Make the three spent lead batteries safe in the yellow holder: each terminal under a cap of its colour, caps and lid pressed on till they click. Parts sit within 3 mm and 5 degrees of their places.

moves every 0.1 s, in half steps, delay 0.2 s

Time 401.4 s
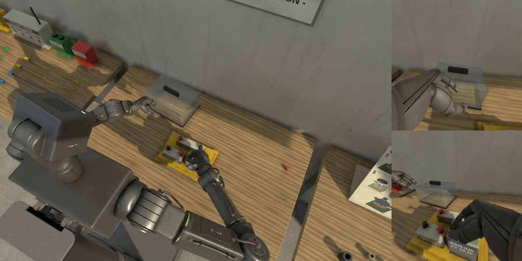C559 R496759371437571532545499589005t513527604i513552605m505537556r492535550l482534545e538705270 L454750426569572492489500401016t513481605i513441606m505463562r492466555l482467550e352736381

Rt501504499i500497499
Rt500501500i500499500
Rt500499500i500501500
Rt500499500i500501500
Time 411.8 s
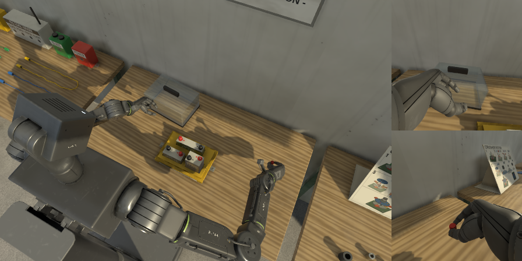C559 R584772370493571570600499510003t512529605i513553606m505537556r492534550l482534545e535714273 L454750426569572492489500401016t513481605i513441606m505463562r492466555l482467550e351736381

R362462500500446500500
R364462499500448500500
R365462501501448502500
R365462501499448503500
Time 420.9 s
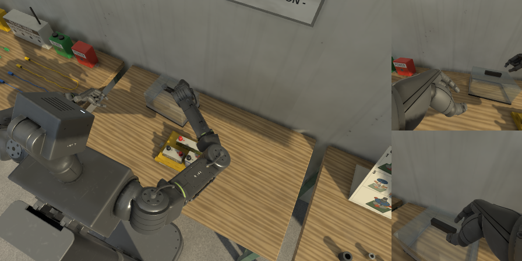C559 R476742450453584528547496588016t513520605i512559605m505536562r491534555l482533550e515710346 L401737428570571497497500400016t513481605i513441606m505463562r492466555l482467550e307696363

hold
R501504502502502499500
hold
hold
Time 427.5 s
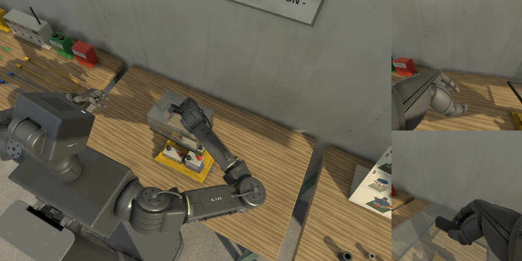C559 R487720404453584527541494591011t513527604i517551605m504550605r489549603l476547592e542702310 L402737427570571497496500400016t513481605i513441606m505463562r492466555l482467550e307697363

R515544438l501499499
R507568467
R503584486500498500500
R500588496
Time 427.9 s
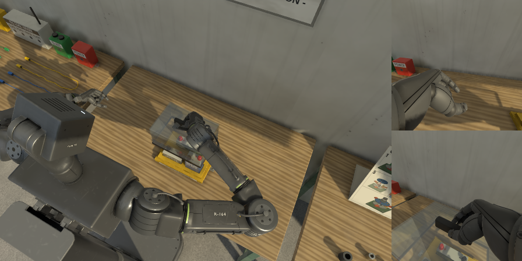C559 R491720387452584526539494592011t513527604i517551605m504551605r490548603l476547592e546696292 L402737427570571497496500400016t513481605i513441606m505463562r492466555l482467550e307697364

R500588496
R498586497
R500574496
R500558496
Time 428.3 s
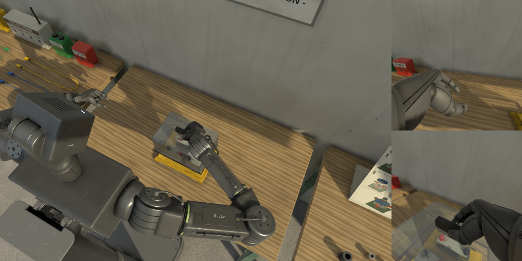C559 R492735386452584525538495592011t513527604i517551605m504550605r490548603l477547591e544701289 L402737427570571497496500400016t513481605i513441606m505463562r492466555l482467550e307697364

R500536496
hold
hold
hold
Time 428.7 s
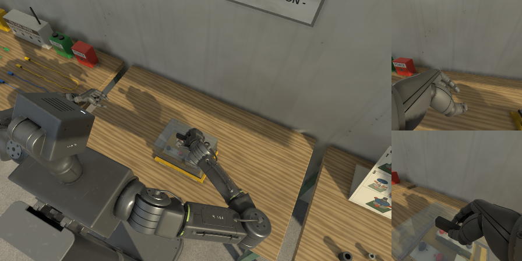C559 R492746386452584525538495592011t513527604i517551605m504550605r490548603l477547591e542705288 L402737427570571497497500400016t513481605i513441606m505463562r492466555l482467550e307697364

hold
hold
hold
hold
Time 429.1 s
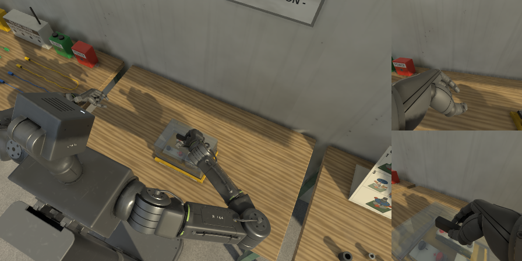C559 R492747386452584525538494592011t513527604i517551605m504550605r490548603l477547591e542706288 L402737427570571497496500400016t513481605i513441606m505463562r492466555l482467550e307697364

R499496498
hold
hold
R499496498
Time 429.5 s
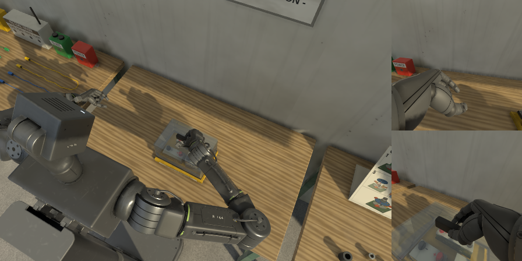C559 R492747386452584525538495592011t513527604i517551605m504550605r490548603l477547591e542706288 L402737427570571497497500400016t513481605i513441606m505463562r492466555l482467550e307697364

R499498498503498501500
R497498499503496501500
R499500498504496500500
R499498498504496500500
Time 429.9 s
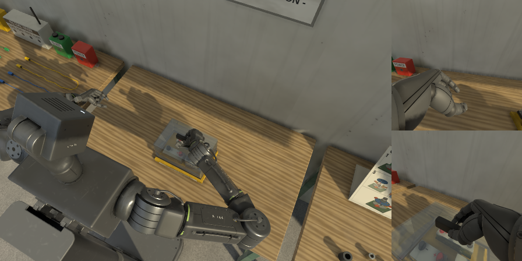C559 R491746386452584525538494592011t513527604i517551605m504550605r490548603l477547591e542706288 L402737427570571497496500400016t513481605i513441606m505463562r492466555l482467550e307697364

R499498498503498501500
R499500498
R498504497
R500508496
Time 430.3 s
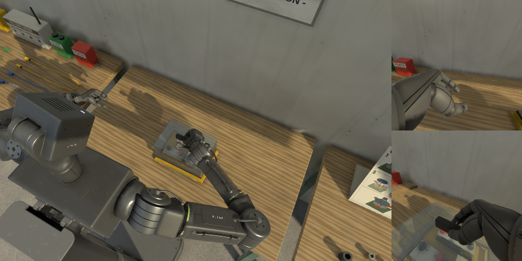C559 R491747386451583526536492593011t513527604i517551605m504550605r490548603l477547591e542706288 L402737427570571497496500400016t513481605i513441606m505463562r492466555l482467550e307697364

R501510497
R501512497
R501512497
R501512497
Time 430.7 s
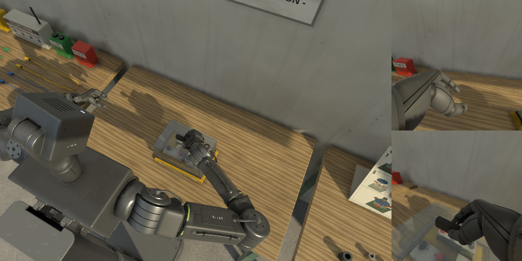C559 R491748386451583526536493593011t513527604i517551605m504550605r490548603l477547591e541707288 L402737427570571497496500400016t513481605i513441606m505463562r492466555l482467550e307697364

R501512497
R499508498
R498504497
Rt500517494m500497500r500496498l502500500
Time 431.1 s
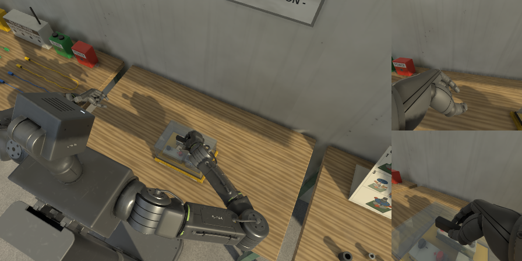C559 R491751386451583526536492593011t513527604i517551605m504550605r490548603l477547591e541708288 L402737427570571497496500400016t513481605i513441606m505463562r492466555l482467550e307697364

hold
hold
Rm500497499r501497499l499500500
hold
R501502497
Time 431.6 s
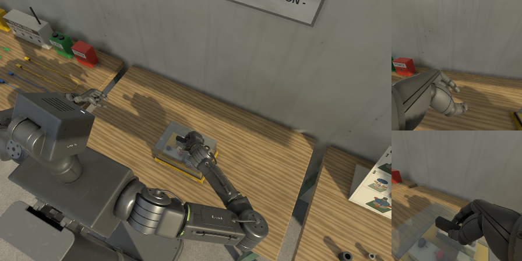C559 R491752386451583526536492593011t513527604i517551605m504550606r490548602l478547592e541708287 L402737427570571497496500400016t513481605i513441606m505463562r492466555l482467550e307697364

R501506497t500516495i500489497m500498499
R499508498
R499512498
R499514498t499514495i499490496r500498499
R499518498t499513495
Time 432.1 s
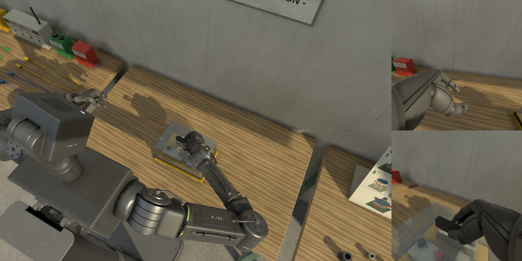C559 R491752386451583526536492593011t513527604i518551606m503550605r490548602l477547592e541708287 L402737427570571497496500400016t513481605i513441606m505463562r492466555l482467550e307697364

R499520498t499513496
R498522497t499516494i500490496r499499500
R500522496t502521492i499488496m500495498
Rt502523491i499487495m500494497r500499500l500499500
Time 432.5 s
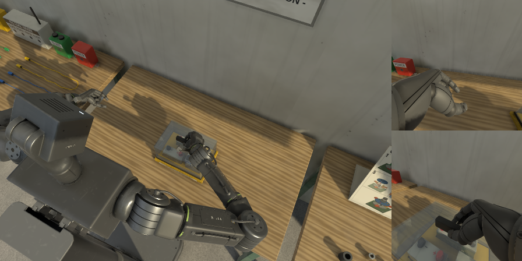C559 R491752386451583527536491593011t513527604i518551605m503550605r490548601l477547592e540708287 L402737427570571497496500400016t513481605i513441606m505463562r492466555l482467550e307697364

Rt502524490i499485495
R499520498r500499500
R499520498t501523490
Rt501522491i499486495r499500500l500499500
R499514498t501520492i499487495m500495498
R499506498
R499498498t501519493r499501501e503494505
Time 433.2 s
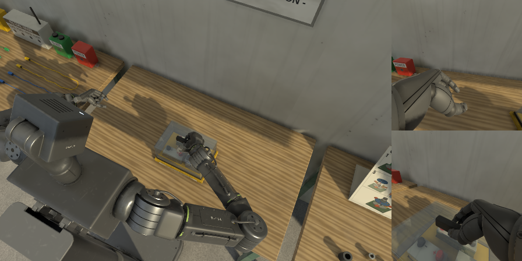C559 R491752386451583527536491593010t514528604i517552606m503550605r490549601l477547592e540709287 L402737427570571497496500400016t513481605i513441606m505463562r492466555l482467550e307697364

R499488498m501495498e505490504
R499488498t500510497i500494498m500497499r501500500e505490504
Rt501500500i501500500m500499500r501499499l501500500
R498490497t501500500i500501500m500501500r500500499l500501500
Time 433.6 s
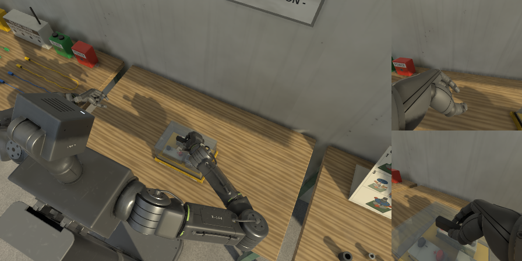C559 R491752386451583526536492593011t513527604i517551605m503550605r489550602l476547592e541708288 L402737427570571497497500400016t513481605i513441606m505463562r492466555l482467550e307697364

Rt501500500i500502500m500502500r500502500l500502500
Rt501499499i500502499m500502499r500503500l500503500
Rt501498499i500502499m500503499r500503500l500503500
Rt500492500i500508500m500508500r500509501l501508500
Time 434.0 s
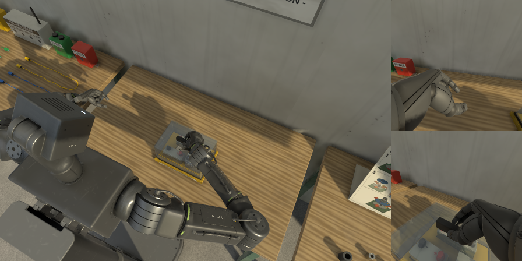C559 R491751386451583526536492593015t514526604i517554606m503552605r490551601l476548592e541707288 L402737427570571497496500400016t513481605i513441606m505463562r492466555l482467550e307697364

Rt499492501m500508501r500509501l500511500
hold
Ri500501500r499503500l500508500
Rt499499500
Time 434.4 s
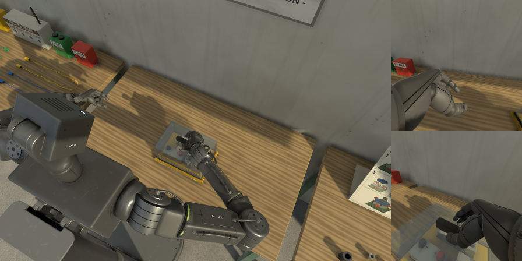C559 R491751386451583526536492593029t514519604i517561605m503560605r490560602l477558592e541707288 L402737427570571497497500400016t513481605i513441606m505463562r492466555l482467550e307697364

hold
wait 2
R502478496
R507454496t500498500i500502500m501503500r500503500l500502500
R507428496t500492500i500508500m501508500r500508500l500507500
